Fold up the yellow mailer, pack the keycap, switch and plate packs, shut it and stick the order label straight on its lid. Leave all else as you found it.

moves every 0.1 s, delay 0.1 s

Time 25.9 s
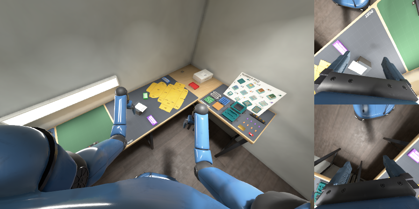C551 R564685340500600500401500517094e556650264 L440681374500600500401500517094e445644297

hold
B501499501
B502498502
B505495503
B508493505
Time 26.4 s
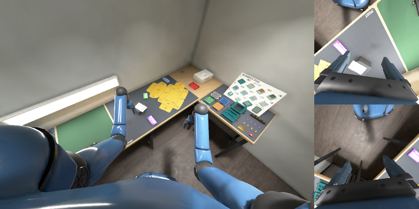C551 R564685340500600500401500517094e557650265 L440681374500600500401500517094e445644297

B510490508
B512488510
B515486511
B517484512
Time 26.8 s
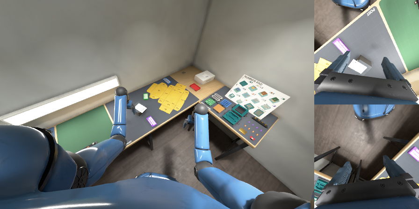C551 R564685340500600500401500517094e556650265 L440681374500600500401500517094e445644297

B519482514
B521480516
B523478518
B525477519
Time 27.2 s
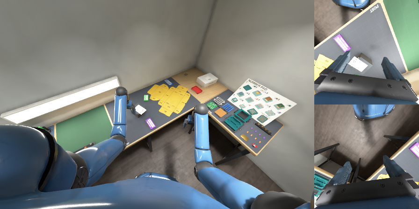C551 R564685340500600500401500517094e557650265 L440681374500600500401500517094e445644297

B527475520
B529473521
B530472523
B531471524
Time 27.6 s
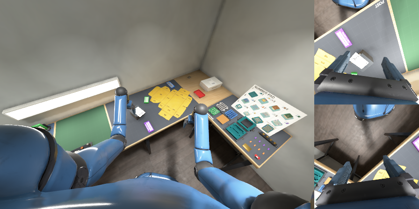C551 R564685340500600500401500517094e556650265 L440681374500600500401500517094e445644297

R500500500 B533470524
L500500500 B534469525
B535468526
B535467526
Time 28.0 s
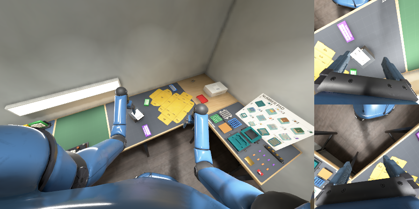C551 R564685340500600500401500517094e556650265 L440681374500600500401500517094e445644297

B536467526
B536467527
B537466528
B537466528
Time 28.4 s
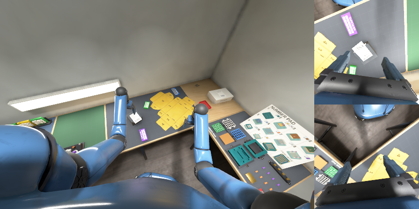C551 R563685340500600500401500517094e556650265 L440681374500600500401500517094e445644297

B537466527
B536466527
B536467527
B535468526
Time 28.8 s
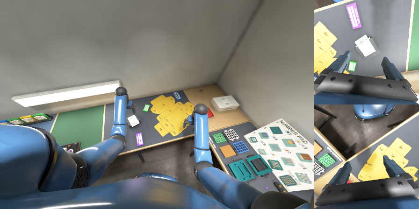C551 R563685340500600500401500517094e556650264 L440681374500600500401500517094e444644297

B534468525
B533469525
B532470524
B531471523
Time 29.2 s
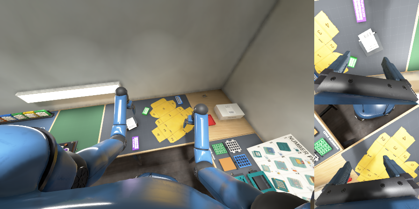C551 R563685340500600500401500517094e556650264 L440681374500600500401500517094e444644297

B530472522
B528474521
B526476520
B525477519
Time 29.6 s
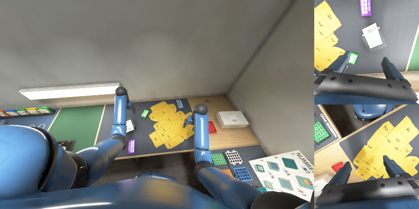C551 R563685340500600500401500517094e556650264 L440681374500600500401500517094e444644296

B523479517
B521480515
B518482514
B516485513
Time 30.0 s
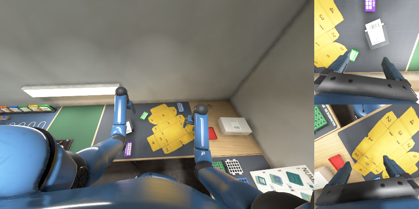C551 R563685340500600500401500517094e556650264 L440681374500600500401500517094e444644296

B514487510
B512489508
B509491507
B506494506
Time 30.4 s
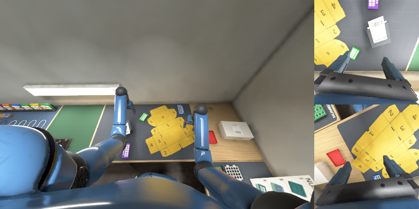C551 R563685340500600500401500517094e556650264 L440681374500600500401500517094e444644296

B504496503
hold
hold
hold
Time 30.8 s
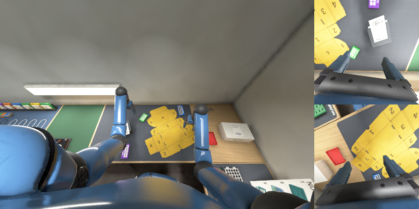C551 R563685340500600500401500517094e556650264 L440681374500600500401500517094e444644297

hold
hold
hold
hold
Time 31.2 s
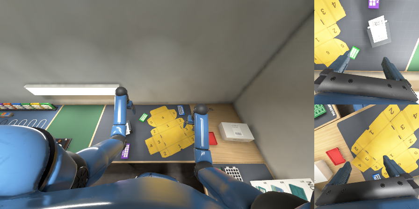C551 R564685340500600500401500517094e556650264 L440681374500600500401500517094e445644297

R500504500e500504500 L500504500e500504500
R500511499e500512500 L500511499e500512500
R500518499e500519500 L500518499e500519500
R500520500e500521500 L500520500e500521500
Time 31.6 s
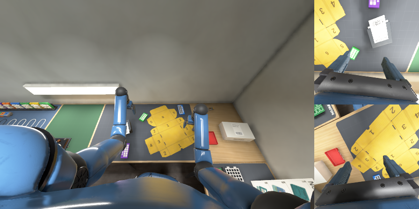C551 R564685340500600500401500517094e556651264 L440682374500600500401500517094e445644297

R500517501e500518501 L500517501e500518501
R500510501e500511501 L500510501e500511501
hold
hold
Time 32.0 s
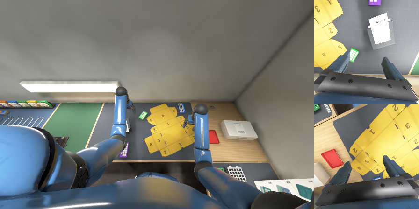C551 R563685340500600500401500517094e556650264 L440681374500600500401500517094e445644297

hold
hold
hold
R498513508501493501460 L518509494501496500500
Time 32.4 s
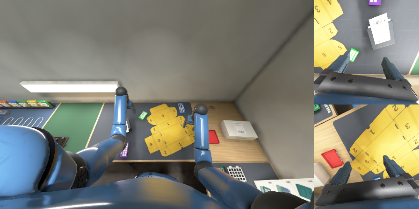C551 R564685340500600500401500517094e556650265 L440681374500600500401500517094e445644297

R495525517503487501460 L536517488502492501460
R495529519503485501460 L542520485502490501460
R495529519503484501460 L542519485502490501460
R495528519504484501460 L541520486502491500500
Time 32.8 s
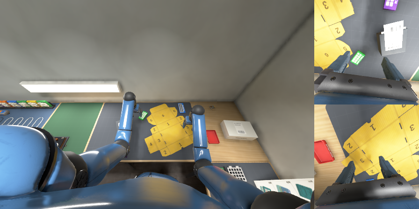C551 R561697348498600503400498495057e556649267 L457690368498600503400498503088e451648288

R494528520504485500460 L541520486502491500460
R493529520504485500460 L541520486502490500460
R494528520504484500472 L541520486502490500460
R495528519505484500500 L541520486502491500460
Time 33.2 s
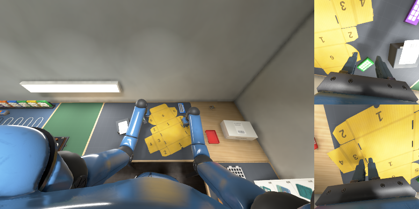C551 R559710357496600508404499471000e556647273 L476699361497600506401497488038e456650282

R495526518504486500500 L541519486502491499462
R497516510502492500500 L541519485502490499500
R499504504 L541519485502490500500
L541519486502491500500
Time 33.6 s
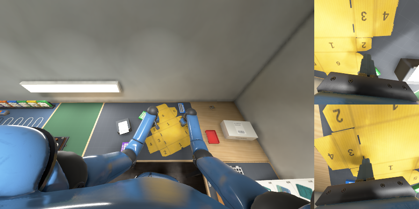C551 R557717362495599511409500458000e556645277 L494708355495600508404498473000e461651279

R500499499501500500500 L541519486503491499500
L541519486503491499500
L538518487502491499500
L523511492
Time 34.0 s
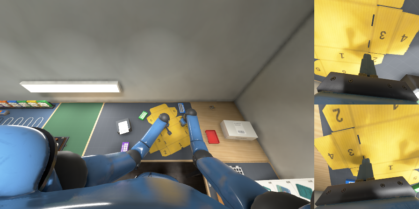C551 R557717362495599512409500458000e556645277 L512716349494599511409499460000e467649279

hold
hold
L499499500500499500500
hold
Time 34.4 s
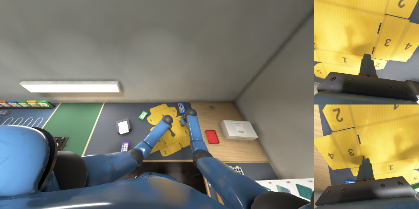C551 R558717362495599512409500458000e556645276 L514717348495599511409500458000e468649279

hold
R501511500 L501511499
R502522500500499500500 L501522499
R502525500 L501525499
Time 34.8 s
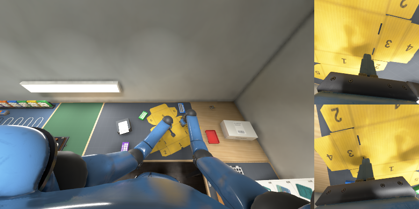C551 R558722362495599511409500458000e556645278 L514722348494599511409500458000e469649280

R501523500 L501523499
R500518500 L501518499
R500511500 L500512500
R500505500 L500506500
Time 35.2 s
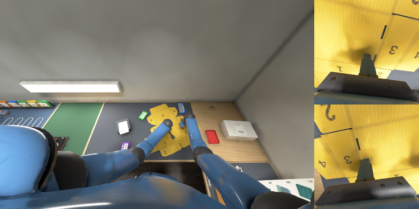C551 R558730362495599511409500458000e556643281 L515730348494599511409500458000e470648281

R500502498 L499501499500501499500
R498501492500502500500 L496501495500503499500
R495501485500505500500 L492501492500505500500
R494501481500506500500 L491501491500506501500
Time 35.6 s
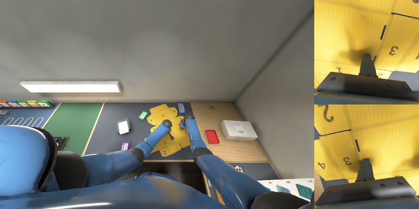C551 R557731359495599512408500461000e556645276 L513730346496599512408501462000e468649279

R493501479499506500500 L490501490500506501500
R493501479499507500500 L490501490500507500500
R494501480500507500500 L491501491500507500500
R494501480500507501500 L492501492500507501500
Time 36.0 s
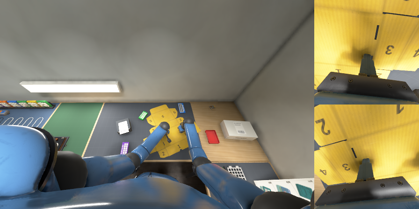C551 R554731350497599512404500471000e554650267 L509730343497599513404501471000e464651274

R494501480499508501500 L492501492500508501500
R494501480499508500500 L492502492500508500500
R494501479500508500500 L492502493499508500500
R493501478500509500500 L491502493499509501500
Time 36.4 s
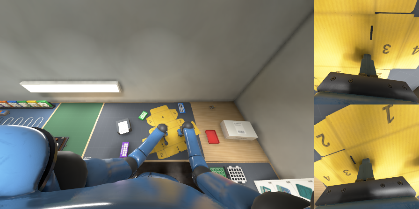C551 R552731341498599513402500483000e553653257 L506731339498599513401501483000e460653270

R494501480500508500500 L492502493500508500500
R496501488500505500500 L495501495500505500500
hold
hold
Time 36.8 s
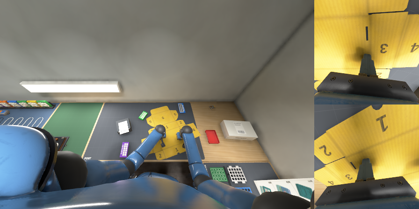C551 R550731336499599513400500491000e553654251 L504731338499599513400501491000e458654268

hold
R496501494 L497502500
R491501486 L494502499
R489501482 L492502498
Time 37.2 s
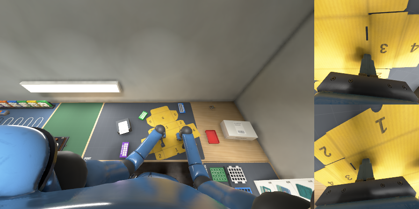C551 R548731333499599513400500491000e553655247 L503731337499599512400500492000e457654267

R488501482 L492502497
R489501482 L492502498
R489501483 L492502498
R489501483 L492502498
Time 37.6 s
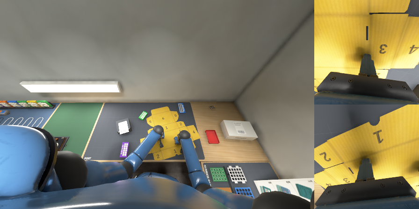C551 R543731325499599513400500491000e553655240 L500730336500599513400501492000e456654265

R489501483 L492501498
R489501483 L492501498
R489501482 L492501498
R489501482 L493501499
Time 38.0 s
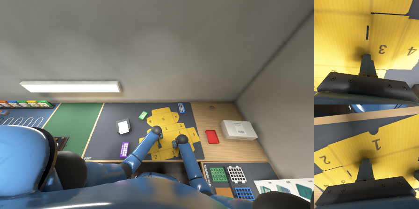C551 R538731317499599513400500491000e554656233 L497730335499599512400500492000e454655263

R489501483 L493501498
R489501483 L492501498
R490501484 L493501498
R494501490 L496501499
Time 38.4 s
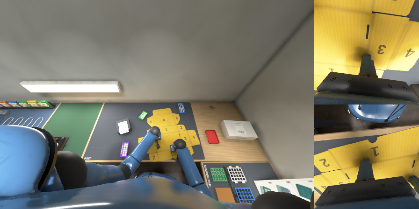C551 R534731310499599513400500491000e555655227 L494730334499599512400500491000e453655261

R498501496 L498501500
hold
hold
R499501498 L501501505
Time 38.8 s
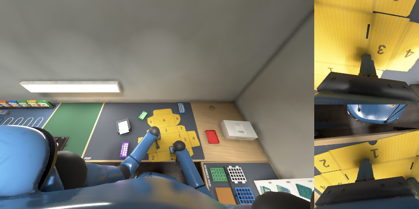C551 R533731309499599513400500491000e556655226 L494731334499599512400500491000e452655261

R497501495 L503501509
R496501495 L504501511
R497501496 L504501511
hold
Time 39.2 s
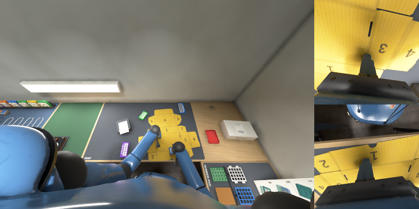C551 R532731307499599513400500491000e557655225 L495731338499599512400500492000e455655265

R501498502 L500499505
R509486512 L491486508500500500500
R517474524499500500500 L480472513499501500500
R525477533 L470474518498501500500
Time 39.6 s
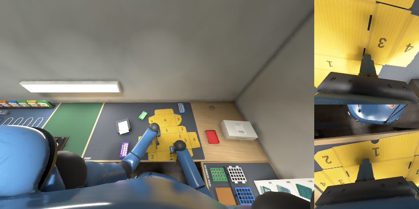C551 R536725312498599512400500491000e555655228 L490724341499599512400500492000e454655265

R531488539499501500500 L462483522497501500500
R533494542 L459488524497501500500
R533495543499501499500 L462490523498501500500
R533495542498501499500 L477494514499501500500
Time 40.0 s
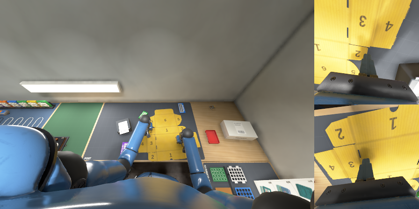C551 R550721329498599510400499492000e553655244 L474718351500600507400501494000e452654270

R533495541
R533495541499500499500
R532495541499501499500
R532495541
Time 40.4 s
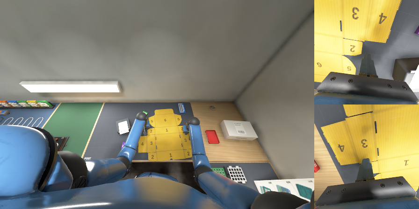C551 R565719348499600508400499493000e557650265 L472717352500600507400500494000e452654271

R530495538499501500500
R519496523
R506498507
hold
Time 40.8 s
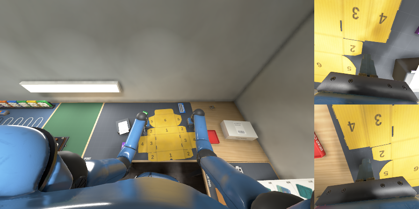C551 R574718358499600506400499494000e561644277 L472718352500600507400500494000e452654270

hold
hold
hold
R499501501
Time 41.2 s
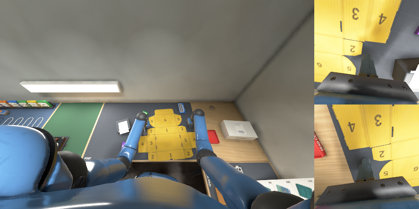C551 R574717359499600507400499494000e561645277 L472718352500600507400500494000e452654271

hold
hold
hold
R499521502500499500500 L500521499500499500500
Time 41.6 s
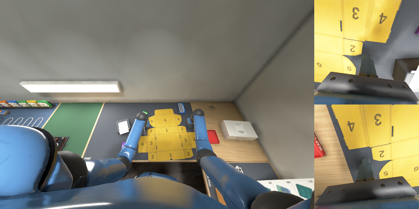C551 R573718359499600507400499494000e561645277 L472718352500600507400500494000e452654270

R497541505500498500500 L500541500
R497535503 L501535500500499500500
R497519501 L502519501
R495508499 L505508500
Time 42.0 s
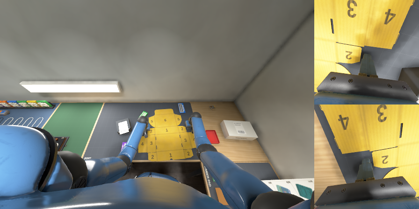C551 R572732360499600506400499492000e561641283 L472731352500600507400500493000e453653272

R492502498 L507502499
R489501498 L507502499
R489501498500500501500
R493497500499500507500
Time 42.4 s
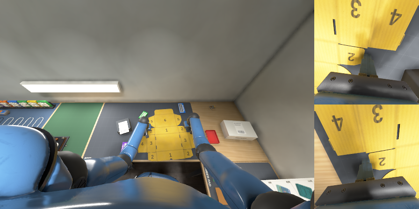C551 R569732360499600507400500492000e560641283 L474731353499600507400500493000e453653274

R494493500498500514500
R493490499498500517500
R492489498498500519500
R491489499498500519500
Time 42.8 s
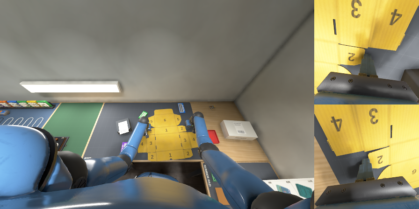C551 R568727360477597505403477492000e565639285 L473731353499600507400499492000e453653274

R489490499498500517500
R481494498499500511500
R473498497499500505500
R469499496500500500500
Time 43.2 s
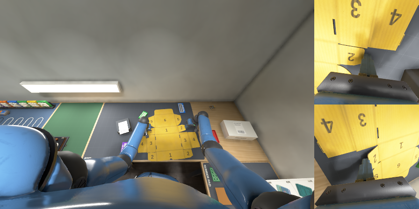C551 R561724359462592504408462493000e566639286 L474731352499600507400499493000e453653274

R471496498501500495500
R470501496500500492500
R468508496500500491500
R469519496501499490500
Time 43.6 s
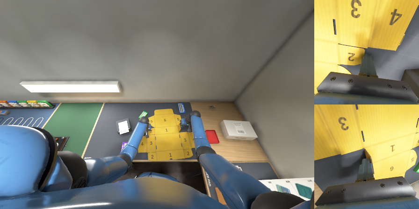C551 R548724358472596504404473493000e557644280 L474731353499600507400499493000e453653274

R478520500501500489500
R487516500501500489500
R496510500501500490500
R500505500501500494500 L506502501
